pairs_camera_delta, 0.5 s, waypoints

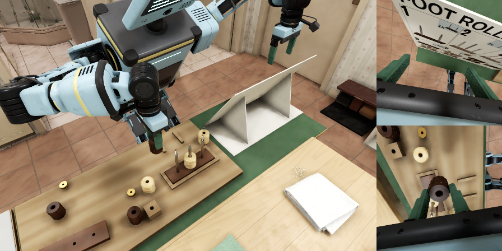R -101 43 692, 2 71 71, -57 -58 59, 39. L 360 -273 901, 2 71 71, -77 46 -44, 110. Base. Camera 702, -2 -71 -71

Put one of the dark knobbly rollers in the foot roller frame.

R: position x=+35 y=-14 z=-24 rotation rx=-0.2 ry=+0.2 rz=-0.2 grip=-10 | L: position x=+0 y=+0 z=+0 rotation rx=-0.1 ry=+0.0 rz=+0.0 | base forward=+0 left=+0 turn_left=+0.0
